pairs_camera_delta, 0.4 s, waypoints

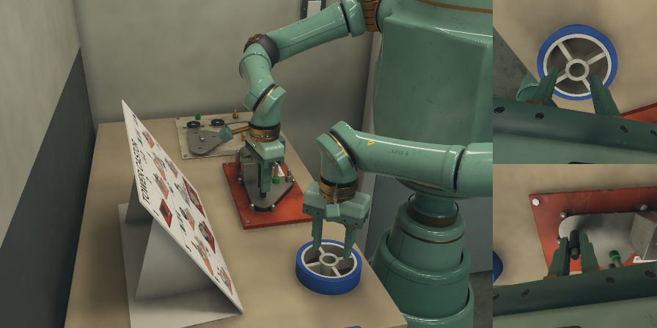R 39 47 1094, 0 88 48, -37 -44 82, 15. L 163 158 906, 1 88 47, -88 -22 42, 49. Base. Camera 625, 0 -88 -47

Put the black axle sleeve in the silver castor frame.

R: position x=+0 y=+10 z=+5 rotation rx=-0.1 ry=+0.0 rz=+0.0 grip=-15 | L: position x=+0 y=+0 z=+0 | base forward=+0 left=+0 turn_left=+0.0
